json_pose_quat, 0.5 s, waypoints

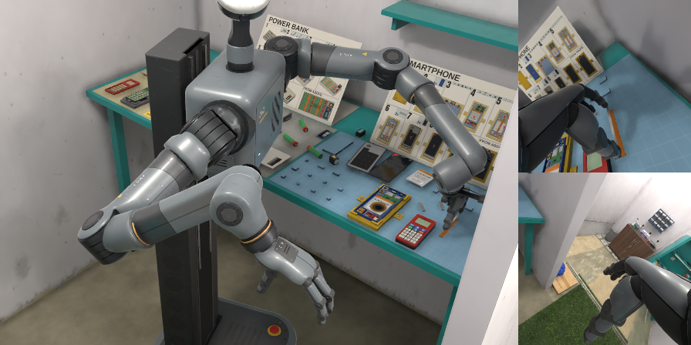R 353 -494 254, 0 0 -100, 100 0 0, 96, tips 17 -13 122, 29 106 123, 6 107 125, -18 107 121. L 627 129 47, -1 2 -100, -22 -98 -2, 50, tips 15 -1 124, 28 -91 126, 6 -45 64, -14 -42 57. Base. Camera 521 -1208 1026, -26 78 -57, 94 33 2
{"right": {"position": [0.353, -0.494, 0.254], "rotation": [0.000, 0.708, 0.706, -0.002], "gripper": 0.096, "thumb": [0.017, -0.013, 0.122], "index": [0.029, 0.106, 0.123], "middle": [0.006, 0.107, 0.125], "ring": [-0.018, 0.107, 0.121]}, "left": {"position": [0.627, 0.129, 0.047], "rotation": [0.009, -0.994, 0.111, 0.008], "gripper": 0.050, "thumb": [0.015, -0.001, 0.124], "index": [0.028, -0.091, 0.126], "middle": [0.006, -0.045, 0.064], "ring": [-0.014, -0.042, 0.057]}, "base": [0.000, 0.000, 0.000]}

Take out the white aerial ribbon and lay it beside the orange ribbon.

{"left": {"position": [0.647, 0.128, 0.017], "rotation": [0.008, -0.994, 0.113, 0.002], "gripper": 0.036, "thumb": [0.017, -0.012, 0.125], "index": [0.027, -0.080, 0.126], "ring": [-0.013, -0.042, 0.057]}}
